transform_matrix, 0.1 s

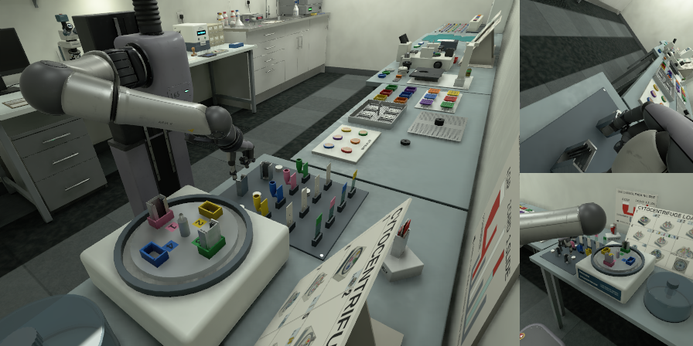R 389 -55 76, 0 0 -100, -14 99 0, 34, tips 12 7 104, 13 71 105, 5 37 62, -8 34 56. Base. Camera 854 -571 489, -52 67 -52, 81 59 -5
matrix: -0.991 -0.137 -0.001 0.389 -0.137 0.991 -0.004 -0.055 0.001 -0.004 -1.000 0.076; gripper: 0.034; thumb: 0.012 0.007 0.104; index: 0.013 0.071 0.105; middle: 0.005 0.037 0.062; ring: -0.008 0.034 0.056
base: 0.000 0.000 0.000

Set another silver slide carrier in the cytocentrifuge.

matrix: -0.991 -0.136 0.002 0.388 -0.136 0.991 -0.002 -0.054 -0.002 -0.002 -1.000 0.073; gripper: 0.035
